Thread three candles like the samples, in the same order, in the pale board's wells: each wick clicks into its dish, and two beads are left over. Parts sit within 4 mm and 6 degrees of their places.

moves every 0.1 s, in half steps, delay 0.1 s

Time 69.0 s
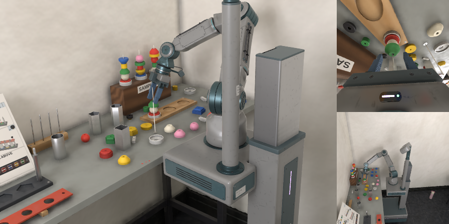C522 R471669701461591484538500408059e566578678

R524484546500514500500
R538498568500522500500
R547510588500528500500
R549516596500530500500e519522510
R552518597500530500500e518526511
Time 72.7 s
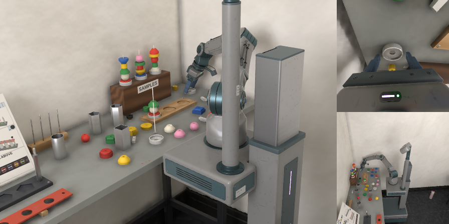C522 R515686781463591519454500411074e568606692

R500500500500500500460
R500500500500500500460
R502500499500500500460
R500500500500500500490
R500490496500498500490
R500472488500496500490
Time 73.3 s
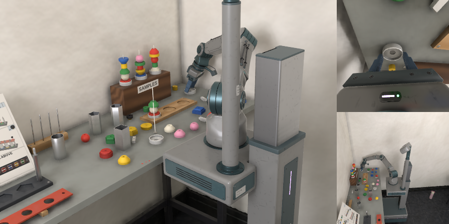C522 R516686781463591519454500411057e568606692

R501458467500488500500
R504454435500478500500
R505462409501468502500
R506474395499464503500
R505486393498462501500
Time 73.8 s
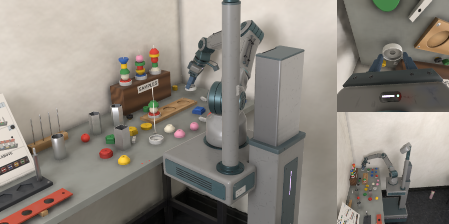C522 R516677769461591515467501405057e575597686

R503494394498462501500
R503496406498466501500
R504498424498472501500
R503498445498480501500
R500500465498488501500
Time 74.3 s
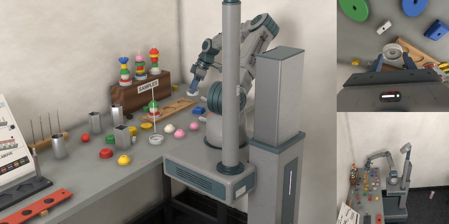C522 R517675746458591503495501400057e587590676

R501500478500492500500
R500500488e510506497
R500498493500498500500e506506499
hold
hold
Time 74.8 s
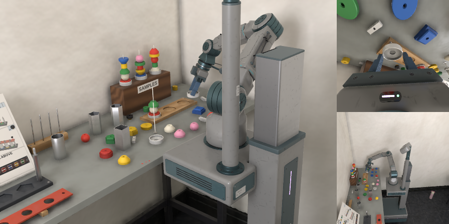C522 R517675738458591499504501400057e590590674

hold
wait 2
R488504500
R478508499
R467510499
R463510501
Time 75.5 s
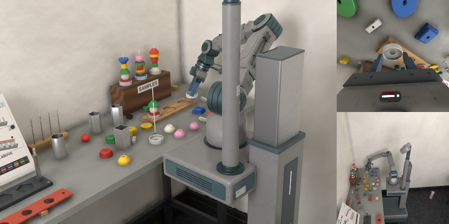C522 R515676738458591499504500400057e588590675

R463512501
R465514500
R474514499
R483516498
R491516501
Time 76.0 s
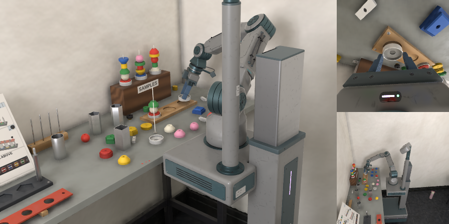C522 R506680738458591499504500400057e583591679

R497516499
R500514500
R500512500
R500508500
R500506500500500500515
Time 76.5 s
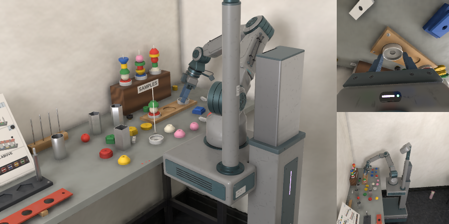C522 R505684738457591499504500400057e582593680

hold
hold
hold
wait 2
R504480500
R509462499499498498500
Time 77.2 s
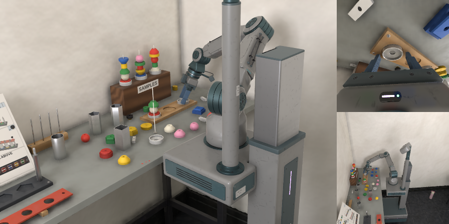C522 R505684739457590499504500400072e582593681

R517452502499496498500
R524456505500494496500
R544460512502486487500
R563462517502478480500
R574464519503474477500
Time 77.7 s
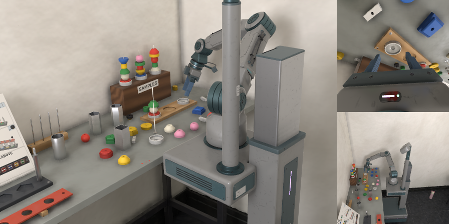C522 R511674739462592497509500400072e583588677

R579468521505472476500
R580468523506472475500
R580468523506472475460
R580468523508472477500
R581468524509472476500
